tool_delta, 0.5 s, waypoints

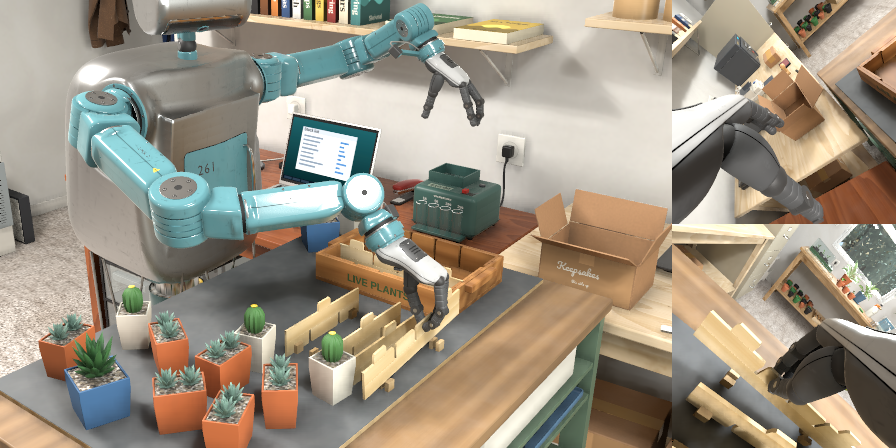R 148 614 1128, 7 100 -5, 79 -9 -60, 0, tips 15 40 124, 21 54 125, 4 55 125. L 254 431 1723, 0 100 0, -85 0 52, 96, tips 15 12 123, 21 -106 124, 4 -106 125. Base. Camera 695, 0 37 93, 100 -1 0

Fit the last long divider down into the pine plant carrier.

R564459416500505458500t501510497i500494498m500496498 L499501500500500500500
